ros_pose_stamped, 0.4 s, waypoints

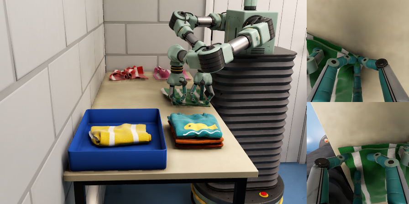R 294 155 20, 2 -3 -100, 70 -71 3, 53, tips 0 -34 146, 30 17 147, -30 17 146. L 424 159 18, 0 0 -100, 71 71 1, 6, tips 0 8 144, 10 -6 142, -10 -8 143. Base. Camera 685 1628 506, -10 -94 -31, -100 10 1
right_pose: {position: {x: 0.2941, y: 0.1548, z: 0.0204}, orientation: {x: 0.926, y: 0.378, z: 0.005, w: 0.017}}
right_gripper: {position: 0.0530}
right_thumb: {thumb_x: 0.0000, thumb_y: -0.0345, thumb_z: 0.1462}
right_index: {index_x: 0.0296, index_y: 0.0170, index_z: 0.1465}
right_middle: {middle_x: -0.0304, middle_y: 0.0169, middle_z: 0.1463}
left_pose: {position: {x: 0.4238, y: 0.1590, z: 0.0183}, orientation: {x: 0.384, y: 0.923, z: 0.002, w: 0.001}}
left_gripper: {position: 0.0055}
left_thumb: {thumb_x: 0.0000, thumb_y: 0.0085, thumb_z: 0.1437}
left_index: {index_x: 0.0099, index_y: -0.0056, index_z: 0.1419}
left_middle: {middle_x: -0.0099, middle_y: -0.0075, middle_z: 0.1429}
base: {forward: 0.0000, left: 0.0000, turn_left: 0.000}

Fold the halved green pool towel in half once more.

right_pose: {position: {x: 0.2960, y: 0.1539, z: 0.0173}, orientation: {x: 0.926, y: 0.378, z: 0.005, w: 0.017}}
right_gripper: {position: 0.0416}
right_thumb: {thumb_x: 0.0000, thumb_y: -0.0279, thumb_z: 0.1469}
right_index: {index_x: 0.0257, index_y: 0.0144, index_z: 0.1465}
right_middle: {middle_x: -0.0247, middle_y: 0.0144, middle_z: 0.1470}
left_pose: {position: {x: 0.4236, y: 0.1592, z: 0.0169}, orientation: {x: 0.385, y: 0.923, z: 0.002, w: 0.000}}
left_gripper: {position: 0.0276}
left_thumb: {thumb_x: 0.0000, thumb_y: -0.0181, thumb_z: 0.1235}
left_index: {index_x: -0.0198, index_y: 0.0113, index_z: 0.1160}
left_middle: {middle_x: 0.0209, middle_y: 0.0125, middle_z: 0.1148}
base: {forward: 0.0000, left: -0.0001, turn_left: 0.000}
